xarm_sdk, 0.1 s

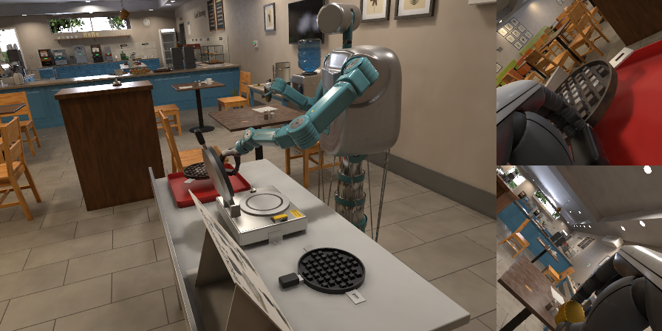R 375 -504 306, 8 -62 -78, 27 -74 61, 13, tips 16 27 124, 16 65 126, 7 45 63. L 573 89 91, 20 -8 -98, -90 38 -21, 47, tips 15 -14 124, 21 -76 126, 5 -77 126. Base. Camera 395 1516 652, 6 -93 -35, -100 -4 -6
right.set_servo_cartesian([374.7, -504.4, 306.2, 141.8, 6.0, 15.3])
right.set_gripper_position(114)
right.move_thumb(16.3, 27.1, 124.3)
right.move_index(16.0, 65.4, 125.7)
right.move_middle(6.7, 44.6, 62.6)
left.set_servo_cartesian([572.7, 89.0, 90.8, -167.8, 0.1, -113.2])
left.set_gripper_position(414)
left.move_thumb(15.2, -14.4, 124.4)
left.move_index(20.7, -75.9, 125.6)
left.move_middle(4.6, -76.5, 125.6)
base.move(0.0, 0.0, 0.0)

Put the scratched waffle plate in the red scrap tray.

right.set_servo_cartesian([374.0, -504.4, 306.6, 141.8, 5.9, 15.3])
right.set_gripper_position(0)
right.move_thumb(17.8, 43.3, 120.1)
right.move_index(17.2, 49.3, 119.9)
right.move_middle(6.8, 44.6, 62.5)
left.set_servo_cartesian([583.8, 94.5, 80.1, -166.4, 0.3, -112.0])
left.set_gripper_position(283)
left.move_thumb(18.2, -49.6, 115.3)
left.move_index(20.8, -51.9, 119.6)
left.move_middle(5.0, -63.1, 121.1)
